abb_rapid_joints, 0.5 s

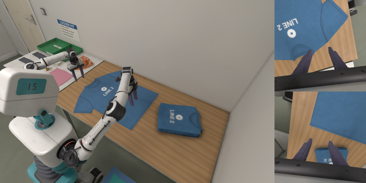R joints 127 17 -127 56 -58 96 -75, 574 -236 260, 2 -19 -98, 98 21 -2, 59. L joints 124 38 -124 63 -62 92 -82, 557 349 210, -1 0 -100, -99 17 1, 59. Torso joints 293. Base. Camera -64 -680 1129, 60 39 -70, 56 -83 2
T_ROB_R: MoveAbsJ [126.8,16.8,-127.0,55.7,-58.1,96.3,-74.9], vmax, fine, tool0;
T_ROB_R: g_MoveTo 59.1;
T_ROB_L: MoveAbsJ [123.6,38.2,-124.2,62.9,-61.9,92.3,-82.2], vmax, fine, tool0;
T_ROB_L: g_MoveTo 58.9;
Set_torso [293.1];
Set_base [0.0,0.0,0.0];

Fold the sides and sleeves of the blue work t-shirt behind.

T_ROB_R: MoveAbsJ [122.2,13.7,-128.2,47.0,-58.9,96.8,-69.7], vmax, fine, tool0;
T_ROB_R: g_MoveTo 56.1;
T_ROB_L: MoveAbsJ [119.7,35.5,-125.0,54.8,-61.7,91.2,-76.9], vmax, fine, tool0;
T_ROB_L: g_MoveTo 55.9;
